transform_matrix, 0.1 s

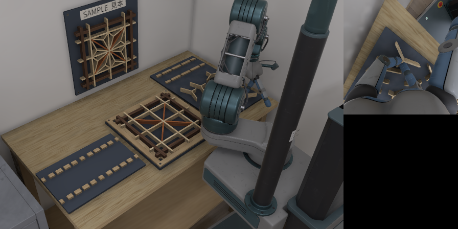R 386 -240 848, 0 0 -100, 2 100 0, 0, tips 0 -10 158, 129 0 133, 0 9 157, -126 0 136. Base. Camera -408 785 1759, 59 -49 -64, -60 -80 5
matrix: -1.000 0.019 0.002 0.386 0.019 1.000 -0.003 -0.240 -0.002 -0.003 -1.000 0.848; gripper: 0.000; thumb: 0.000 -0.010 0.158; index: 0.129 0.000 0.133; middle: 0.000 0.009 0.157; ring: -0.126 0.000 0.136
base: 0.000 0.000 0.000

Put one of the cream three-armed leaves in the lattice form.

matrix: -0.998 0.065 0.012 0.391 0.065 0.998 -0.005 -0.222 -0.012 -0.004 -1.000 0.876; thumb: 0.000 -0.003 0.155; index: 0.128 0.000 0.133; middle: 0.000 -0.002 0.152; ring: -0.125 0.000 0.136
